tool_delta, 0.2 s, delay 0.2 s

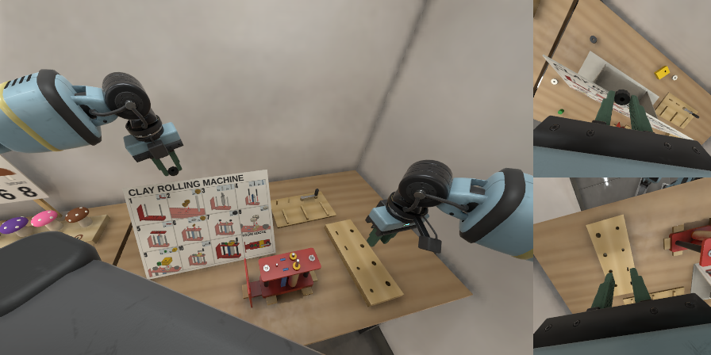R 298 436 250, -1 100 1, -98 0 -21, 28. L -271 312 401, 1 99 16, 84 -10 54, 27. Base. Camera 618, 0 65 76, 100 0 0

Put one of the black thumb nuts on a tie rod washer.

R500500502500500500500 L423527499504500581490
